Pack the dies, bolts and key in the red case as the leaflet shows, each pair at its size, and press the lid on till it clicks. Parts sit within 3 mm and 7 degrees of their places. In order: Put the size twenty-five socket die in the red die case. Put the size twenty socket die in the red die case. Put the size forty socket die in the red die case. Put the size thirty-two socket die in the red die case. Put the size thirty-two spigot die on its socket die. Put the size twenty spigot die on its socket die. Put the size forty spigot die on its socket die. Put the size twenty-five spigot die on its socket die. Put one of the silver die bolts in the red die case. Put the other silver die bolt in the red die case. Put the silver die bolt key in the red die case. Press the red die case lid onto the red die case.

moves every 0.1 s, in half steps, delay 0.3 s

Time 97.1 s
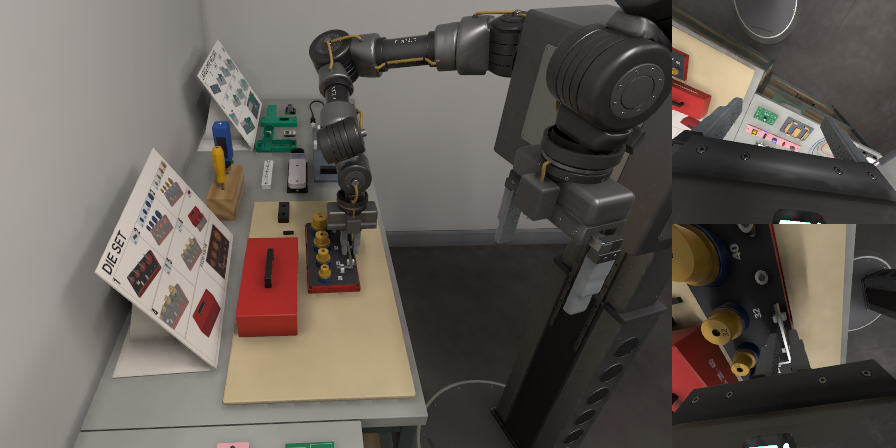C537 R514676462500600500600500508015e504578515 L561587345500600500532500405110e603496301

R412456448
R409470446500502500500e484470444
R406482446
R406492446
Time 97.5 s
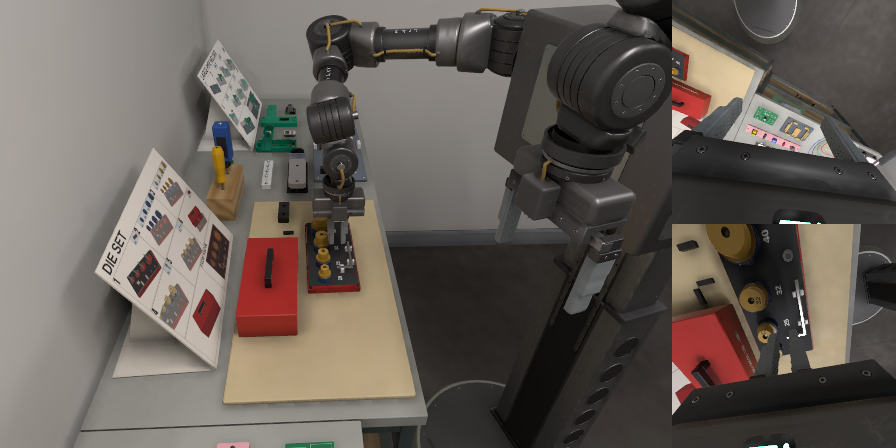C537 R502664455500600500600500508016e501570508 L561587345500600500532500405110e603496302

R410496447
R419498452500502500500
R433500460
R451502471
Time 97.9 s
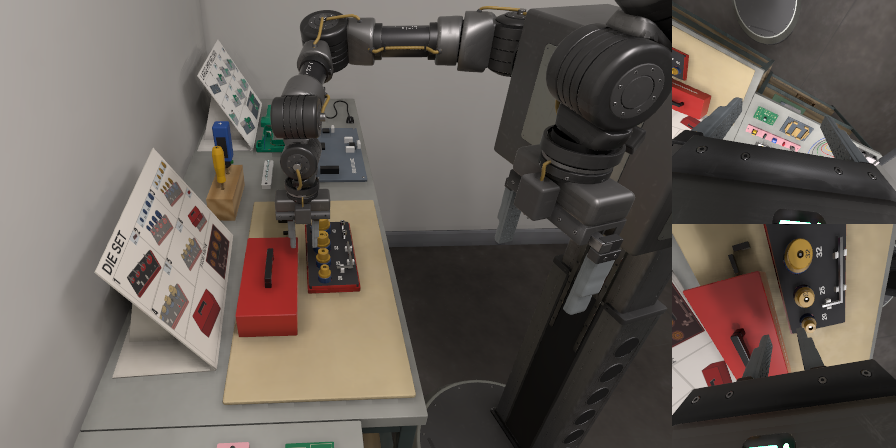C537 R484661444500600500600500507035e498568496 L561587345500600500532500405110e603496302

R468502481
R481500491500500503500
hold
hold
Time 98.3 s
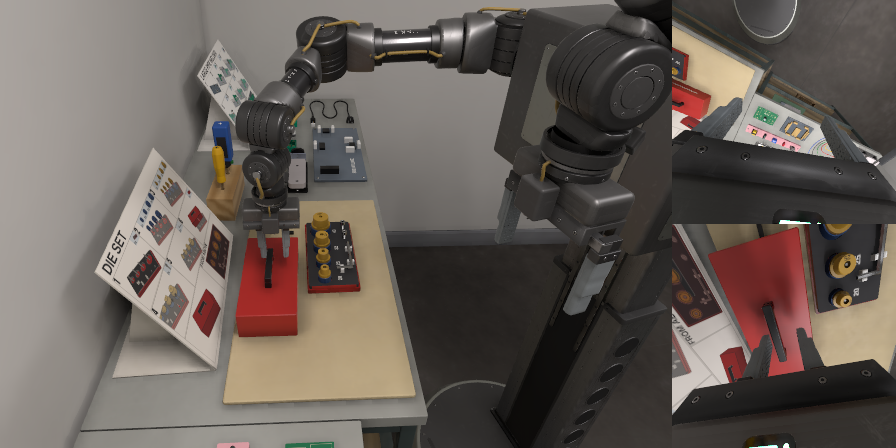C537 R472661437501600500600499506035e498568485 L561587344500600500532500405110e603496302

hold
hold
hold
hold
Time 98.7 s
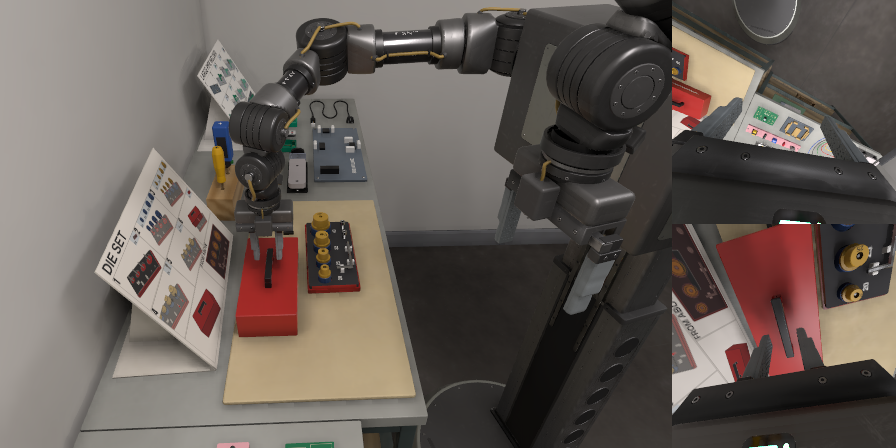C537 R470661436500600500600500506035e498568485 L561587345500600500532500405110e603496301

hold
R500510500
R500522500
R500536500
R500540500
R500538500
R500530500
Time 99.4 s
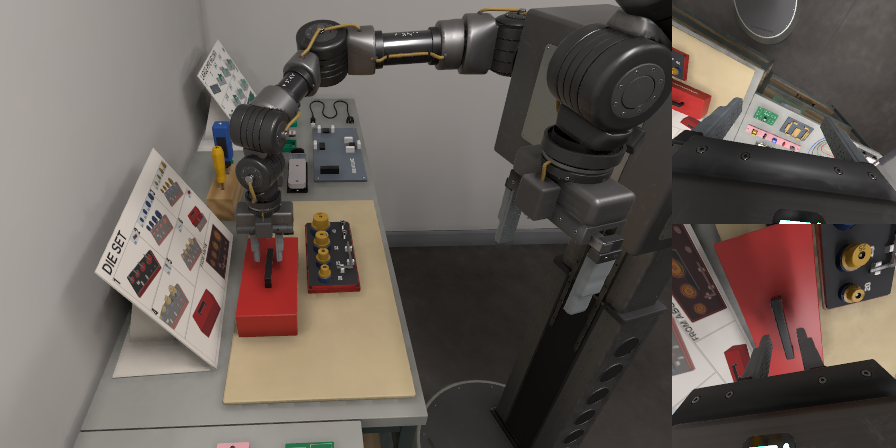C537 R470663436500600500600500506035e498570484 L561587345500600500532500405110e603496301

R500518500
R500512500
R500504500
hold
